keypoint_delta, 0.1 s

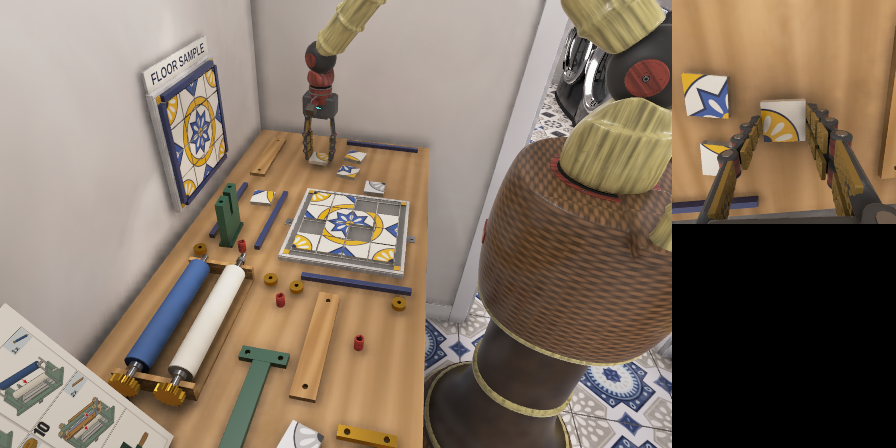R -29 608 1122, 0 100 0, -97 0 25, 54. Base. Camera 646, 2 62 79, 100 -3 0

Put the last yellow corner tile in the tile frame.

R518484475491500501508500496 B500500500
